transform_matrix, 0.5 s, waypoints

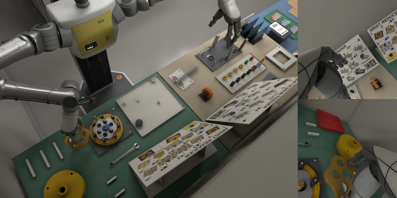R 502 -338 108, 0 -1 -100, 68 -73 1, 52, tips 11 5 134, 20 97 135, 7 48 68, -11 47 61. L 591 381 405, 0 0 -100, -100 0 0, 104, tips 9 10 133, 25 -112 135, 7 -113 135, -11 -113 131. Base. Camera 915 -279 1025, -35 31 -88, 60 80 4
right matrix: 0.731 0.683 -0.002 0.502 0.683 -0.731 -0.009 -0.338 -0.008 0.006 -1.000 0.108; gripper: 0.052; thumb: 0.011 0.005 0.134; index: 0.020 0.097 0.135; middle: 0.007 0.048 0.068; ring: -0.011 0.047 0.061
left matrix: 0.000 -1.000 -0.002 0.591 -1.000 0.000 0.002 0.381 -0.002 0.002 -1.000 0.405; gripper: 0.104; thumb: 0.009 0.010 0.133; index: 0.025 -0.112 0.135; middle: 0.007 -0.113 0.135; ring: -0.011 -0.113 0.131
base: 0.000 0.000 0.000

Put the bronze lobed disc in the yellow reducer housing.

right matrix: 0.552 0.834 0.008 0.517 0.834 -0.552 -0.010 -0.206 -0.004 0.012 -1.000 0.105; gripper: 0.037; thumb: 0.018 0.052 0.125; index: 0.021 0.046 0.123; middle: 0.007 0.048 0.069; ring: -0.011 0.046 0.061
left matrix: 0.000 -1.000 -0.002 0.591 -1.000 0.000 0.001 0.382 -0.001 0.002 -1.000 0.405
